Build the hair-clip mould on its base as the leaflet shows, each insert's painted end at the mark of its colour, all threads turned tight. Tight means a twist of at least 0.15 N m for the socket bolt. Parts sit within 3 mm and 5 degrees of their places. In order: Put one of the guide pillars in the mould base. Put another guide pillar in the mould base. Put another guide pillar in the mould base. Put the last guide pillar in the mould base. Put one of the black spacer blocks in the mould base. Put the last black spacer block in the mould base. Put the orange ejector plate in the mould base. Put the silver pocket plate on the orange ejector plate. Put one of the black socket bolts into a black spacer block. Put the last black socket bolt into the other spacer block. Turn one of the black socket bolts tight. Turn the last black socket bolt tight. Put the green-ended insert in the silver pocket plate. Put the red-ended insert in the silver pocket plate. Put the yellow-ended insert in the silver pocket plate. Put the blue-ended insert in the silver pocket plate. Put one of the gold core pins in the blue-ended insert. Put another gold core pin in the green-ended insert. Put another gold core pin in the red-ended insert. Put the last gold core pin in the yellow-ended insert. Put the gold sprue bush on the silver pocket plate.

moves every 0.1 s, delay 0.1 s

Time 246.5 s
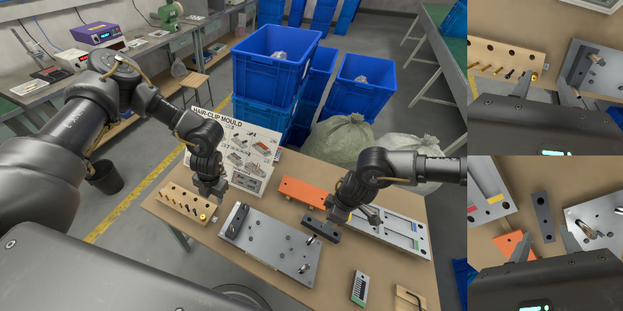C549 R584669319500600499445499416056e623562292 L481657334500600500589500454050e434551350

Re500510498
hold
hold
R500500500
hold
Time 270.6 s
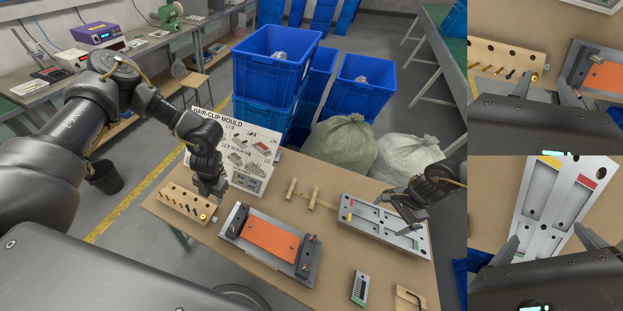C549 R643671323500600500484500599110e640563275 L481657334500600500589500454050e434552350

R500500500500500500460
R500500500500500500464
hold
hold
hold
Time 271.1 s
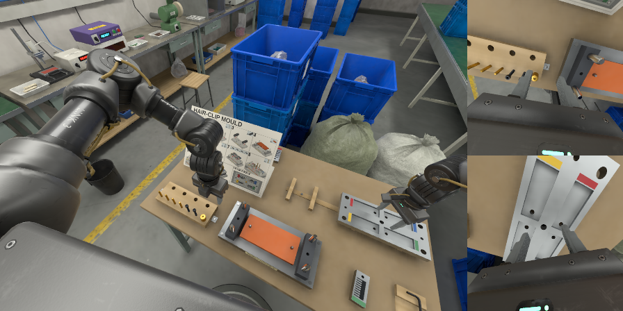C549 R643671323500600500484500599064e640563275 L481657334500600500589500454050e434552350

R500508499
R500518497500501500500
R500523497
R500520499
R499513500
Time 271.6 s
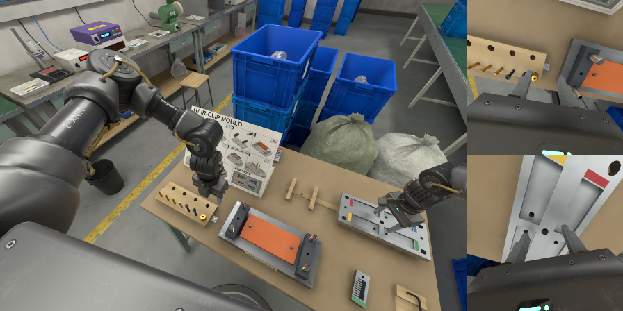C549 R643679323500600500485500599064e638568276 L481657334500600500589500454050e434552350

hold
hold
hold
R501499499500500500460
R501500500500500500460
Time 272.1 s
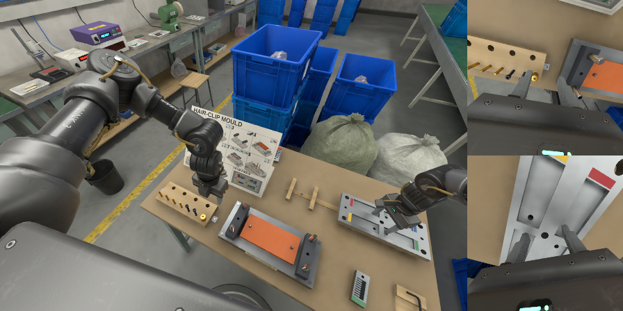C549 R643680323500600500485500599064e638569276 L481657334500600500589500454050e434552350

R500500500500500500460
R499500500500500500460
R499500500500500500490
R499500500500500500490
R500500500500500500490
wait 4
R499497500 L488500504
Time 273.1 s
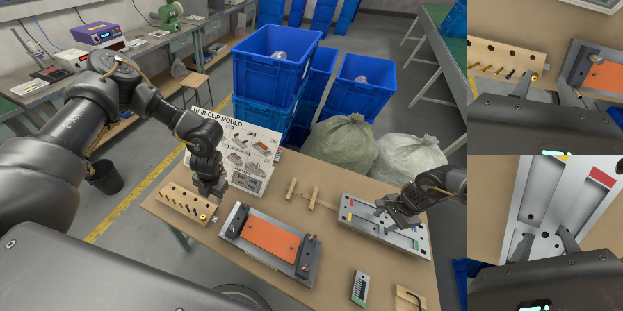C549 R643680323500600500485500599053e638569276 L481657334500600500589500454050e434552350

R499494500 L474501507
R499489500 L463501510
R499481500 L459501511e453505492
R498468501 L461500510e456507490
R493458500 L466501507500500500500
